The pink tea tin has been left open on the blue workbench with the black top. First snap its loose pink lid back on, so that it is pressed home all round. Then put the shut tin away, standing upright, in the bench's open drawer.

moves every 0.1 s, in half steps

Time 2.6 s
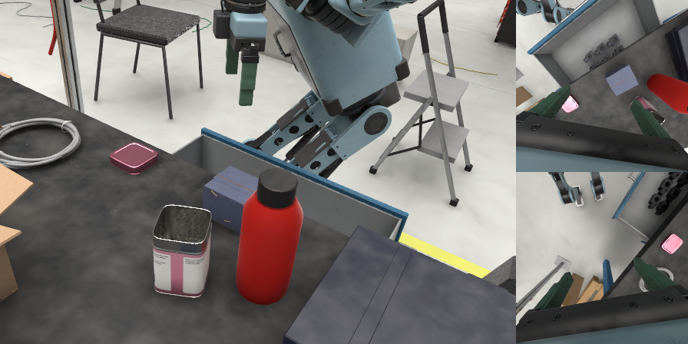C535 R453567525500600499523499403110e447526601 L501582427500600501523501403110e577523434

hold
L496504502500498500500
L488510506500494500500
L474522511500488500500
L457536518500480500500
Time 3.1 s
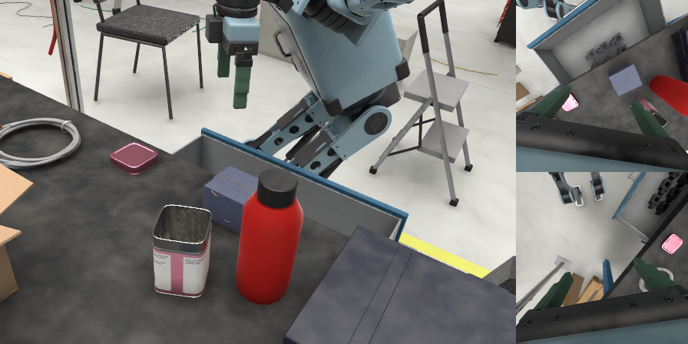C535 R453567525500600499524499403110e447526601 L497585429501600501530500405110e575523433

L441548526500474500500
L433556529500470500497
L427560531500466502500e416494487
L425560531500464502497e408484496
L425560533500466502500e402482504
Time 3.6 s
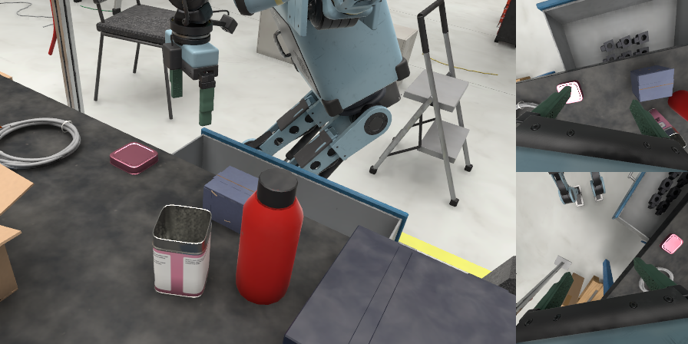C535 R453567525500600499523499403110e448526601 L478601437501600500557500418106e553522429

L425560533500466502500
L425560533500464502500
L423560533500464502500
L429556531500468502500
L439550526500474504500
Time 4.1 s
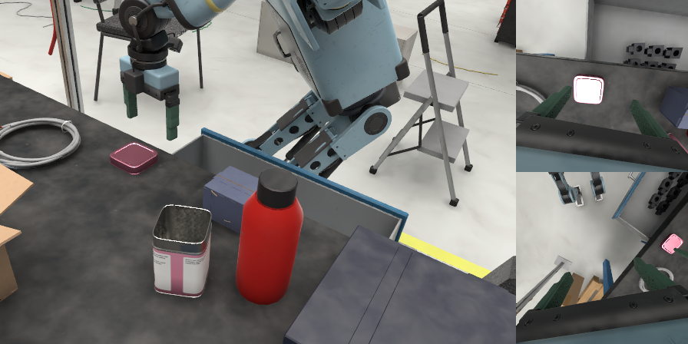C535 R453567525500600499523499403110e448526601 L459617446501600500580499440106e524520434

L453538520500480504500e446518510
L469524513500486502500e468522501
L484510505500492500500e484514499
L494502502
L498500502500500502500
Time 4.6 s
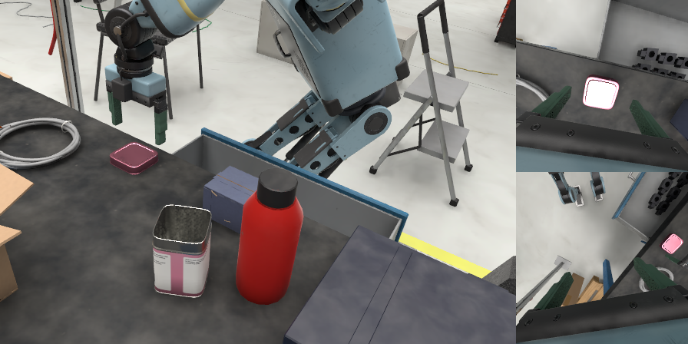C535 R453567525500600499523499403110e447526601 L453622449501600500585500447106e516524435

hold
hold
hold
L500502498
L500508494
L498518490
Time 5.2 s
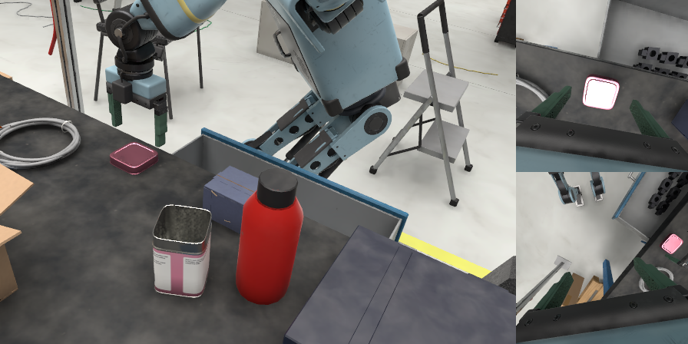C535 R453567525500600499523499403110e448526601 L453623448500600500585500447106e516524435

L497534486
L497546484500498500500
L499548486
L498542492
L498532496
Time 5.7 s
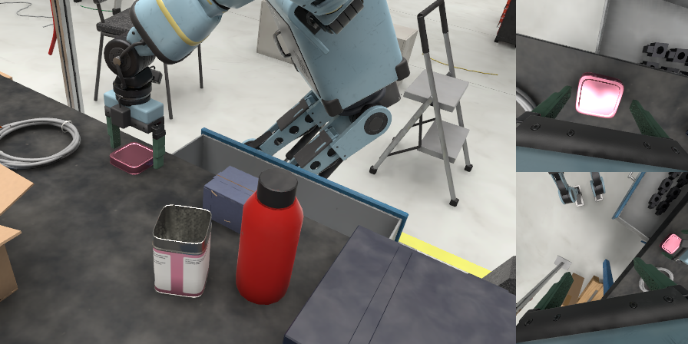C535 R453567525500600499523499403110e448526601 L452635444500600500585500448106e512530434

L500524500e494520494
L500514500
hold
hold
L500500500500500500460
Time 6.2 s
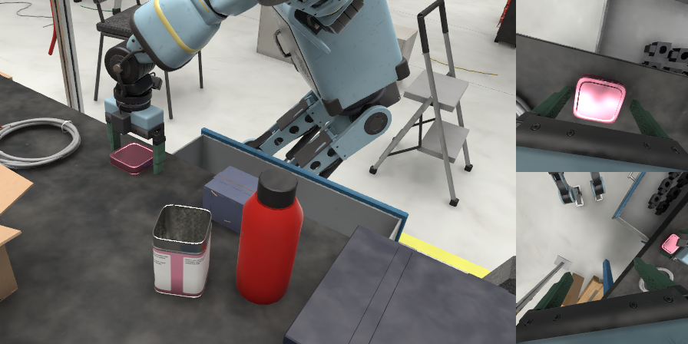C535 R453567525500600499523499403110e447526601 L452637444500600500585500448106e511533433

L500500500500500500460
L500500500500500500463
hold
hold
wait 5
L500490500
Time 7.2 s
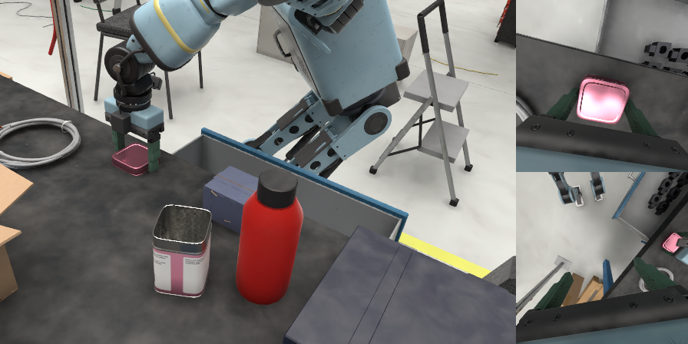C535 R453567525500600499523499403110e447526601 L452637444500600500585500448081e511533433

L500476500500498500500
L500456500500496500500
L502436500500492500500
L504418494500490500500
L507408484500488500500
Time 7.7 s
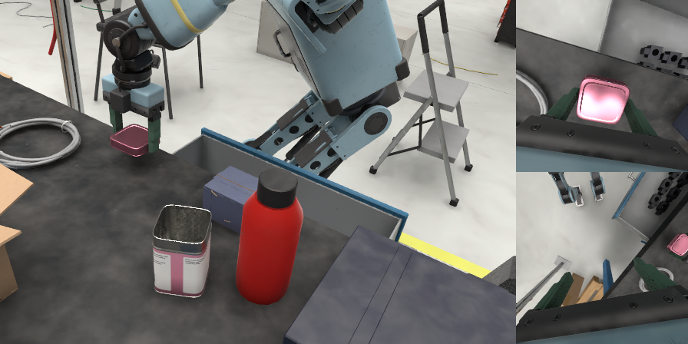C535 R453567525500600499523499403110e447526601 L453623444500600500588500453081e517527433

L513410466500488498500
L522420449500486498500
L531440431500484500500
L535460419500486500500
L540480409500488498500
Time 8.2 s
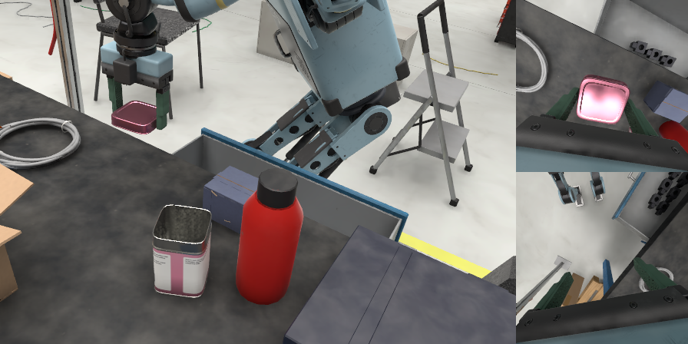C535 R453567526500600499523499403110e447526601 L459604429499600500593501464081e532524429

L540494407500488498500
L540500405498488500500
L540502405498490500500
L542504406498490500500
L540504407500490498500
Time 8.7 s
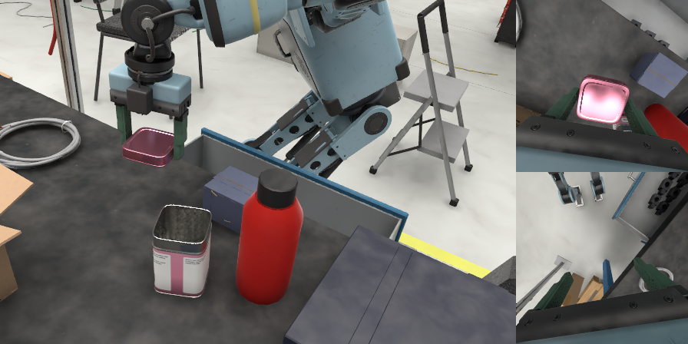C535 R453567525500600499524499403110e447526601 L470603403500600500597500474081e542531424

L540502407500488498500
L540502407498488500500
L540504407498490500500
L540504407500490500500
L535502417500490500500
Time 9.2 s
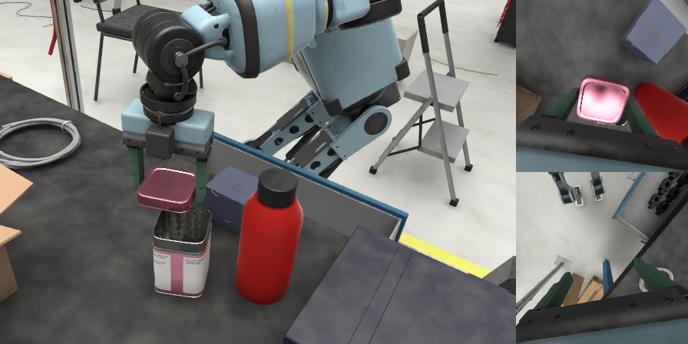C535 R453567525500600499523499403110e447526601 L481604378500600501599500484081e543537422

L529500433498492500500
L518500455
L511500472498498500500
L505500486
L500500496500498500500
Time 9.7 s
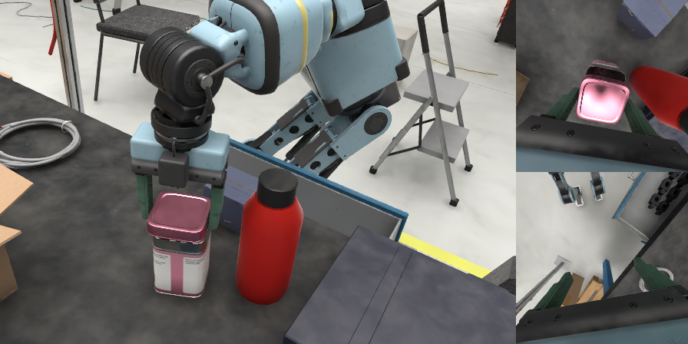C535 R453567525500600499523499403110e447526601 L485604366500600500599500488081e539540422

hold
hold
hold
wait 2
L502504506
L501508514
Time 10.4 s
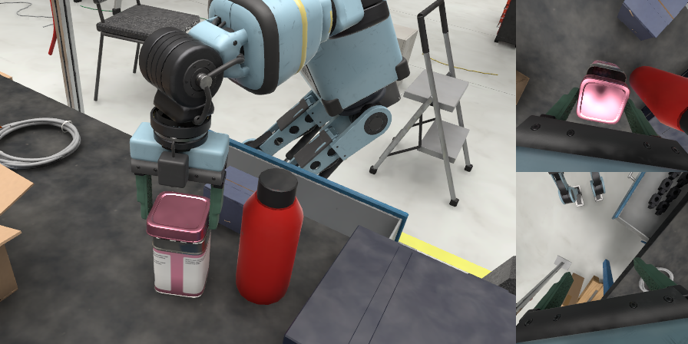C535 R453567525500600499523499403110e447526601 L485605367500600500599500489081e539540422

L501512516
L501516516500498500500
L502518510e508498500
L500516504
L500514502
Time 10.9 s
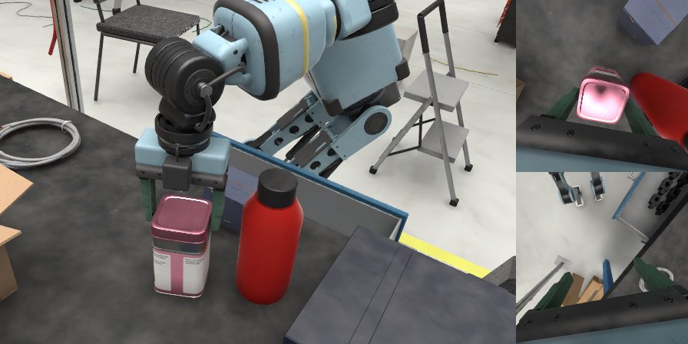C535 R453567525500600499523499403110e447526601 L486609370500600500600500490081e542540421

L500512500
L500508500
hold
hold
hold
L500506500
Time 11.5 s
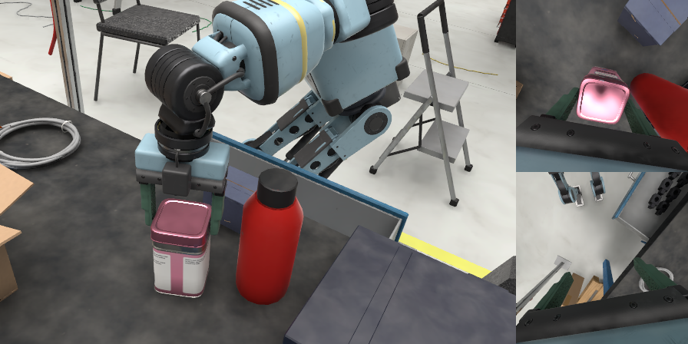C535 R453567525500600499523499403110e447526601 L486611370500600500600500490081e542541421

L500512500
L500518500
L500518500
L500522500
L500526500
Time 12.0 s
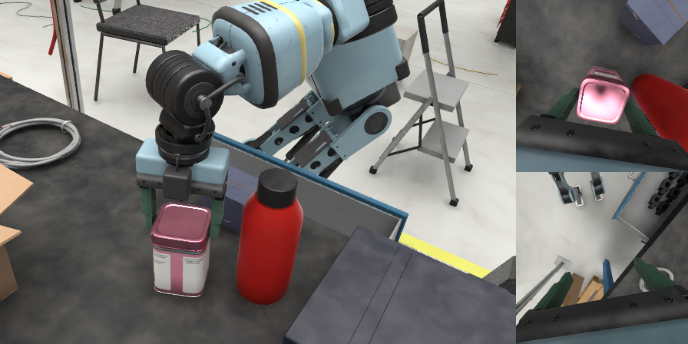C535 R453567526500600499523499403110e447526601 L486613370500600499600500490081e541541421

L500526500
hold
hold
L500518500
L500506500
L500484500
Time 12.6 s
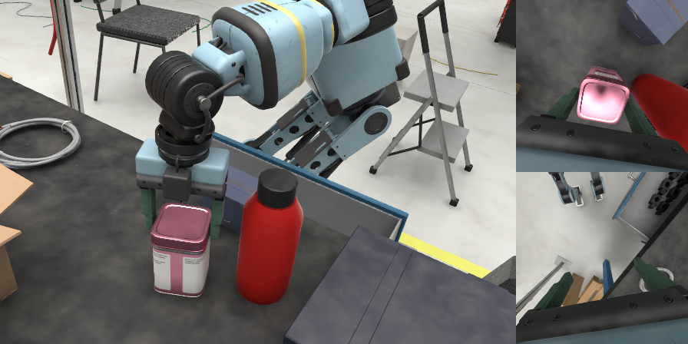C535 R453567525500600499523499403110e447526601 L486612370500600500600500490081e542541421

L500464500
L500456502
L500466502
L500482500
hold
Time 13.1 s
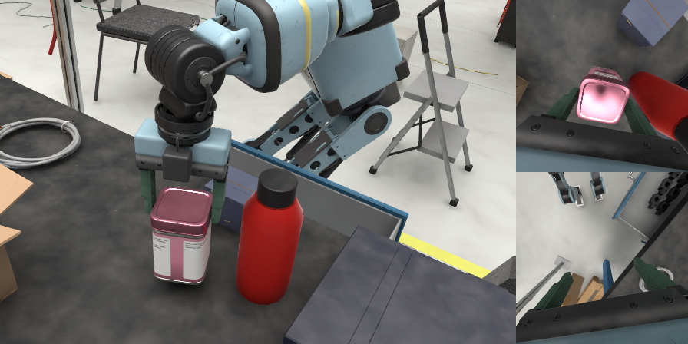C535 R453567525500600499523499403110e448526601 L486605370500600500600500490081e543539422

hold
hold
L500488500
L500474502
L500450506
L499434518
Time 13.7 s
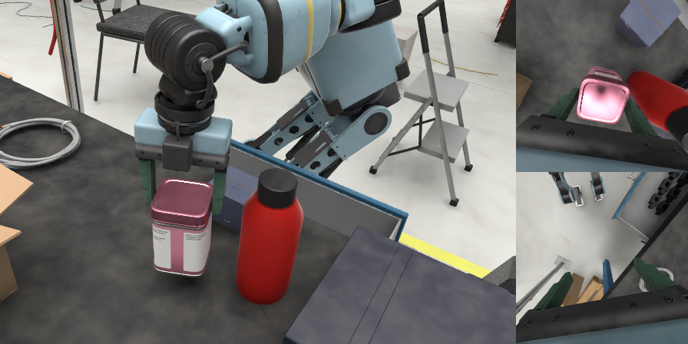C535 R453567525500600499523499403110e447526601 L486600371500600500600500490081e543537422

L500434548500506500500
L501450578500510500500e554476508
L502472596500512500500e558486506
L502490604502512500500
L500500608502512500500
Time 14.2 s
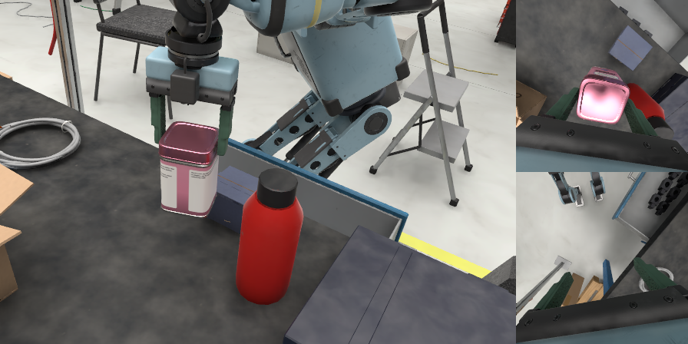C535 R453567525500600499523499403110e447526601 L486588391500600499598500482081e556533424

L500502608502512498500
L502500610500512498500
L502500610502512500500
L500500610502512500500e514486509
L500500608502512500500e504482508
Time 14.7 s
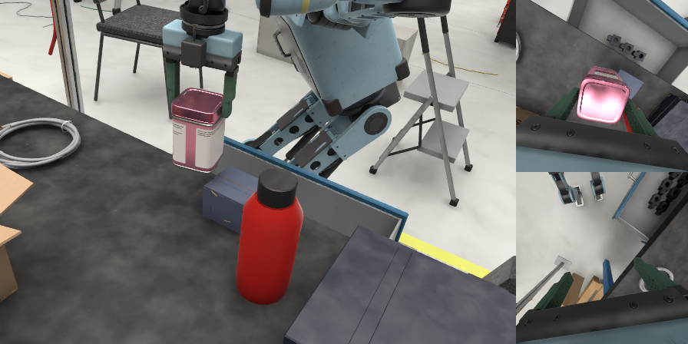C535 R453567525500600499523499403110e447526601 L486589420500600499596500471081e563532425

L500498608502512500500e498480508
L500498610502512500500e492476508
L500500610502512500500
L500502610500512500500
L500506610502514500500
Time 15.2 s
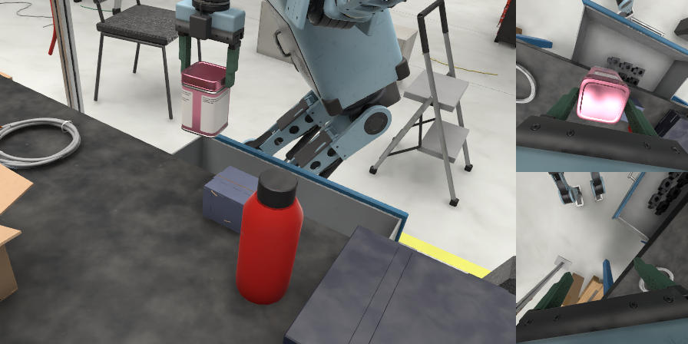C535 R453567525500600499523499403110e447526601 L486589449500600499592500460081e560524428

L500514606502514500500
L500538594502514500500
L499564578502512500500
L498586546502510500500
L499600520502508500500
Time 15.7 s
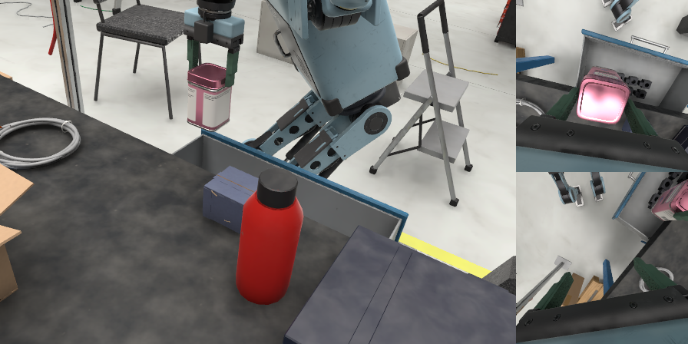C535 R453567526500600499523499403110e447526601 L487602471500600499586500450081e546516432

L500606506
L500608502502504500500
L500608502
L500608502
L500606502
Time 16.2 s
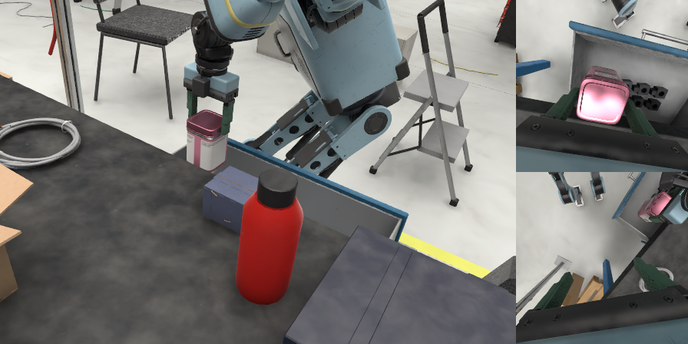C535 R453567525500600499523499403110e447526601 L486631472500600499585500447081e527524430

L500606502
L500602502
L502596500
L502576502
L502554502
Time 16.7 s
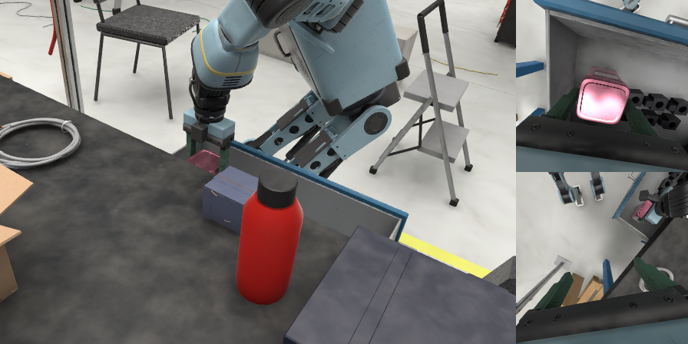C535 R453567525500600499523499403110e447526601 L487657472500600499585500447081e511541430

L500538500
L500530500
L500524500
L500518500
L502510500
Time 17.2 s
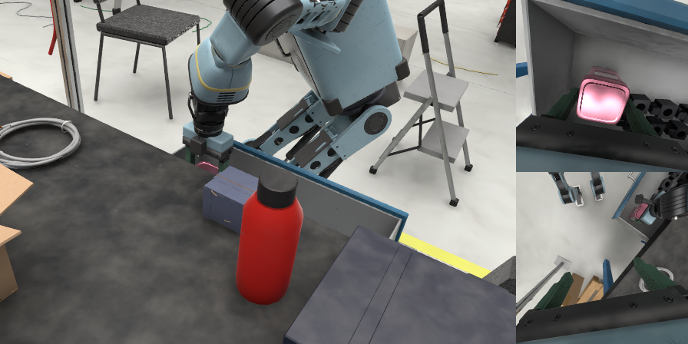C535 R453567526500600499523499403110e447526601 L486664472500600499585500447081e508547430

hold
hold
L502512500502500500521
hold
hold
L500500500500500500500
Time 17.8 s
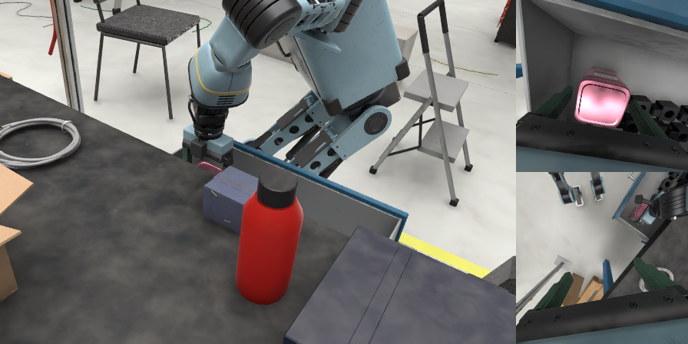C535 R453567525500600499523499403110e447526601 L487666472500600500585500447102e508549430

L500492500
L502484500
L502466500
L500444500
L500424500e530434503
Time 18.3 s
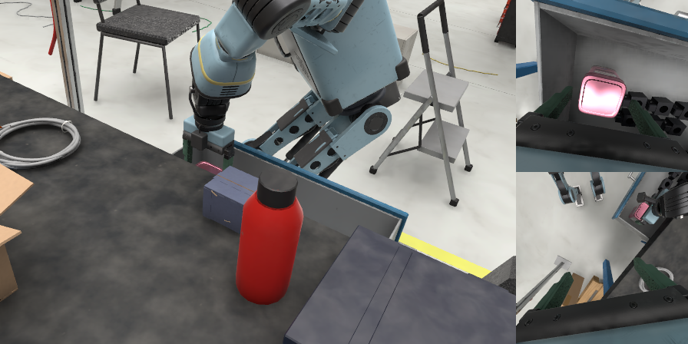C535 R453567525500600499523499403110e447526601 L487658472500600500585500447102e511543429

L500408500e542426506
L500400500
L502398500
L502404500
L500416500
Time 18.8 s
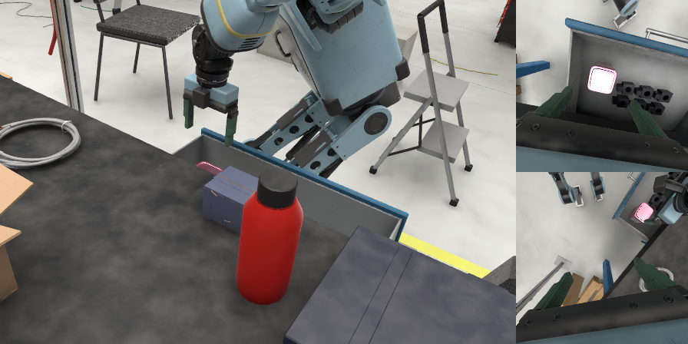C535 R453567525500600499523499403110e447526601 L487632472499600500585501447102e527524430

L500438500
L500460500
L500478500
hold
hold
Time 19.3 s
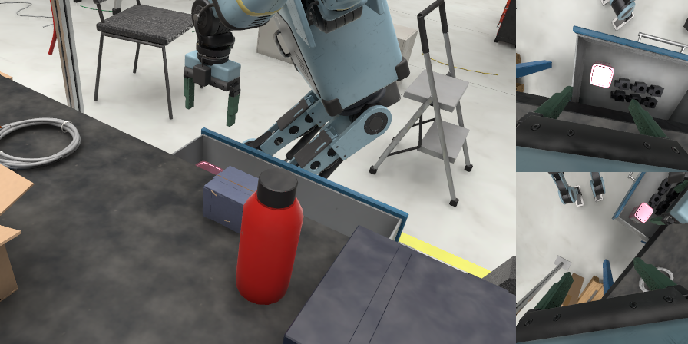C535 R453567525500600499523499403110e447526601 L487621472500600500585500447102e534520431

L500500498
hold
L500500500
hold
hold
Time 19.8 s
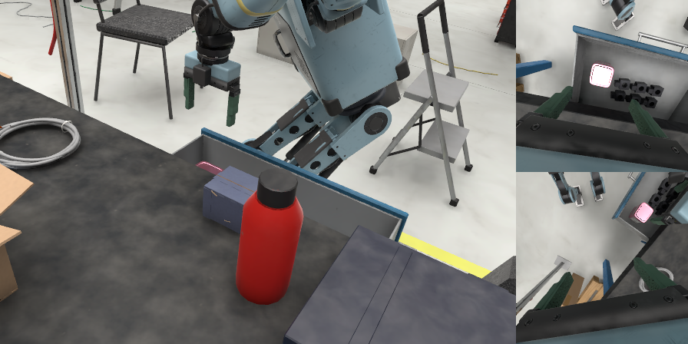C535 R453567525500600499523499403110e447526601 L487621472500600500585500447102e534520431

hold
hold
hold
hold
hold
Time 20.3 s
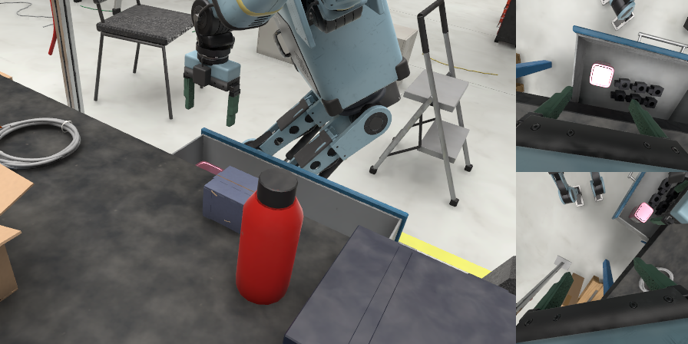C535 R453567525500600499523499403110e447526601 L487621472500600500585500447102e534520431

done
